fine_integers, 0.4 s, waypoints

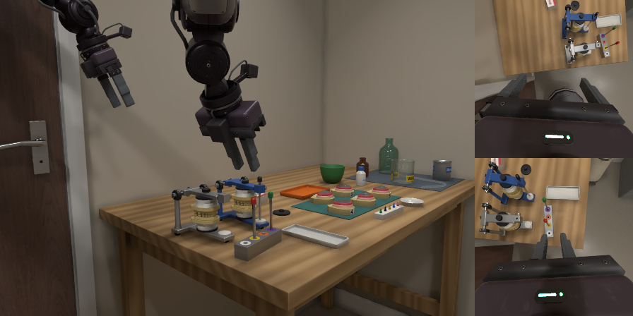R 500 -307 203, 51 1 -86, 0 -100 -1, 26. L 499 57 326, 38 -15 -91, -36 -93 0, 110. Camera -43 -687 299, 80 59 -13, 59 -81 -1
49973,-30707,20296,-30164,-12,-8272,2562,49850,5683,32576,29507,-5563,6227,11000

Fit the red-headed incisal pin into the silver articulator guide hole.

54935,-27869,15994,-30829,1660,-7157,2562,49785,5674,32601,29492,-5561,6240,11000
